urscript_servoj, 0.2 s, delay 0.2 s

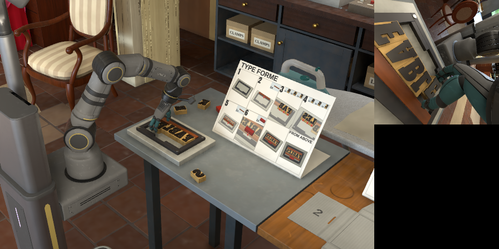R joints 40 20 30 102 1 86 164, 389 -47 50, 24 31 -92, -97 1 -25, 58, tips 12 4 105, 18 74 106, 3 74 106. Torso joints 480. Base. Camera -646 -1231 1044, 60 60 -53, 71 -71 0
servoj([0.6918, 0.3512, 0.5261, 1.7853, 0.0231, 1.4986, 2.8539])
rq_move(72)
set_thumb([0.012, 0.004, 0.105])
set_index([0.018, 0.074, 0.106])
set_middle([0.003, 0.074, 0.106])
set_torso([0.480])
set_base([0.000, 0.000, 0.0000])

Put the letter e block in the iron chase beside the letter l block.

servoj([0.6654, 0.3952, 0.5211, 1.7237, 0.0087, 1.5081, 2.8760])
rq_move(71)
set_index([0.018, 0.074, 0.105])
set_middle([0.003, 0.075, 0.106])
set_base([0.000, 0.000, 0.0001])
